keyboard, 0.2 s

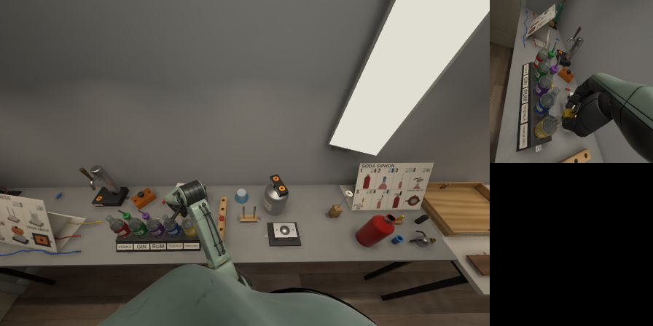R -279 703 377, 0 100 0, -80 0 60, 19, tips 20 37 148, 27 76 150, 5 74 150, -16 70 145. Base. Head 51 46. Camera 982, 0 72 69, 100 0 0

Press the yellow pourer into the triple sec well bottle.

> a1 f5 s1 x15
